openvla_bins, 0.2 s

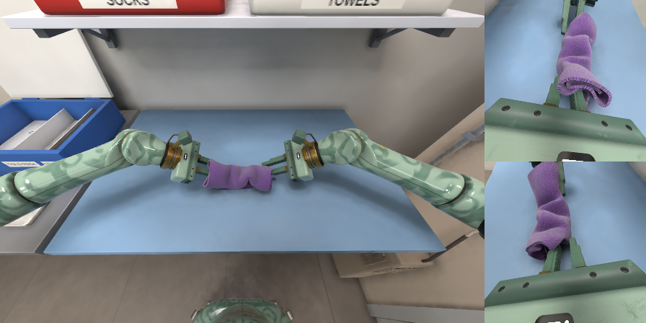R 75 22 490, -79 28 55, -4 -91 41, 18. L -75 25 487, 79 28 55, -4 91 -41, 18. Base. Head 0 50. Camera 1229, 0 -64 -77

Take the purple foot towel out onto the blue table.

128 128 128 128 128 128 42 128 128 128 128 128 128 41 128 128 128 128 128
